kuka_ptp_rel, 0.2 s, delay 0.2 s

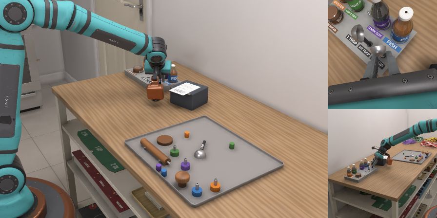R joints -12 8 109 42 48 101, 740 253 58, 25 55 -80, 91 -41 0, 21. Base. Camera 275 -1255 680, 27 86 -44, 95 -30 0

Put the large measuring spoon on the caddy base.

PTP_REL {A1 1.66, A2 -1.19, A3 -0.92, A4 -1.10, A5 2.73, A6 0.48}
